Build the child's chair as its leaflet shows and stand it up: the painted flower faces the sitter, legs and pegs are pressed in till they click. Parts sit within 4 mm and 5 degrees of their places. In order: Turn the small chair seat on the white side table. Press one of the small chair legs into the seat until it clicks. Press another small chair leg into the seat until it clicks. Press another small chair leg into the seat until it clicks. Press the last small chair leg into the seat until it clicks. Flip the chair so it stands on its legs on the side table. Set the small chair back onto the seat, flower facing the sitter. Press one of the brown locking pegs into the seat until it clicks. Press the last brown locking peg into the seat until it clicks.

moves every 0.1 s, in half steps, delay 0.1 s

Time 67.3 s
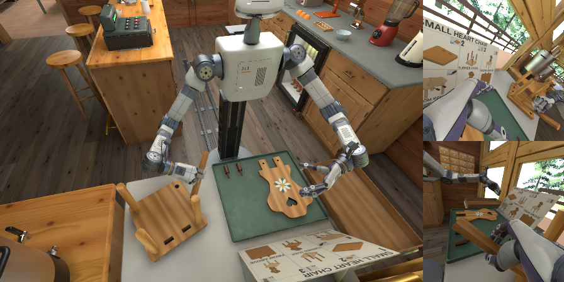C549 R483693371549580534582472450026t514528625i523570625m503568623r490540566l479539559e441685441 L588675351408531525522488597096t515512623i521394624m504394625r487393622l472396602e650669443

R442482514531536468500 L513574509501508530500
R443482512531536468500 L508540506501504516500
R445482509532538467500
R449484504532538467500
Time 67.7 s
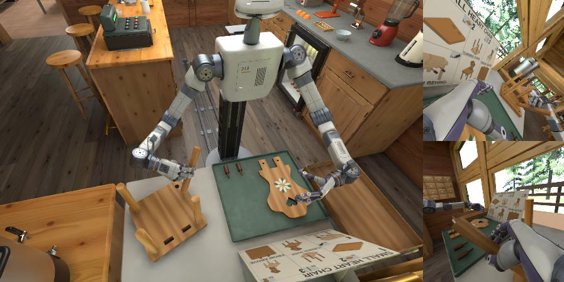C549 R472689373572561534561469427026t514528625i523570625m503568623r490540566l479539559e441687449 L591689353405510530530492595096t515512623i521394624m504394625r487393622l472396602e641676443

R453486501531538468500
R454488498531538468500
R456488494531538468500
R461490490531538468500e523516527
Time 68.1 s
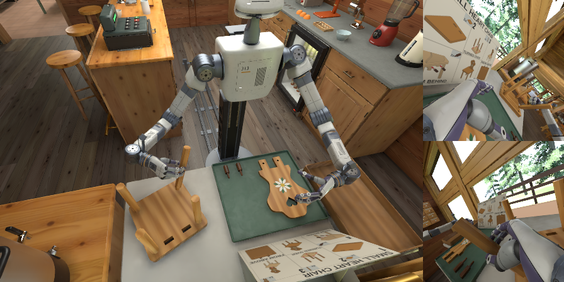C549 R463685373590538523534476409026t514528625i523570625m503568623r490540566l479539559e442689456 L591690353405510531530492595096t515512623i521394624m504394625r487393622l472396602e640676443

R462492486531538468500e523516527
R467498486528536469500
R471506486527532471500
R480520490519522480500
